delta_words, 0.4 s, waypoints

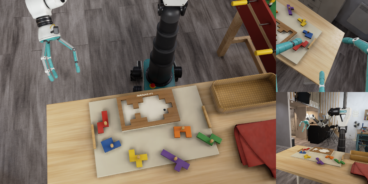R -289 910 550, 28 60 -75, -95 4 -32, 121, tips 0 -66 200, 59 33 200, -58 33 200. Base. Camera 1199, 3 89 46, 100 -3 0

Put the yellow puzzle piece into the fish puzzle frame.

R right 102 down 46 near 87 ccw 3 tipleft 8 close 22t500508500i492496500m508496500 B500500500
